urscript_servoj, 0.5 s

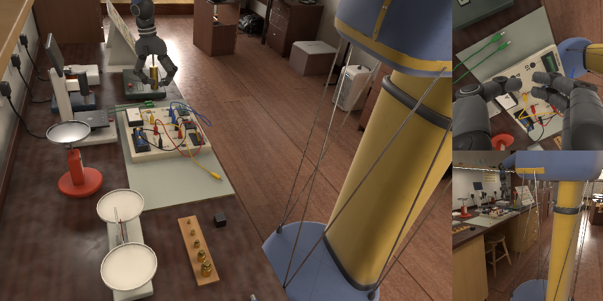R joints 95 49 -130 99 -57 7 -18, 672 -390 902, -15 7 -99, -91 39 16, 15, tips 0 -21 157, 15 17 159, -15 17 159. Torso joints 895. Base. Camera 733 730 1431, -24 -77 -59, -97 23 9
servoj([1.6642, 0.8544, -2.2695, 1.7323, -0.9875, 0.1163, -0.3186])
rq_move(229)
set_thumb([0.000, -0.021, 0.157])
set_index([0.015, 0.017, 0.159])
set_middle([-0.015, 0.017, 0.159])
set_torso([0.895])
set_base([0.000, 0.000, 0.0000])

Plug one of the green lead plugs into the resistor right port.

servoj([1.6944, 0.7961, -2.4090, 1.6394, -0.8969, 0.2520, -1.2230])
set_thumb([0.000, -0.020, 0.159])
set_index([0.015, 0.018, 0.161])
set_middle([-0.015, 0.018, 0.161])
set_torso([0.892])
set_base([0.000, 0.000, 0.0002])
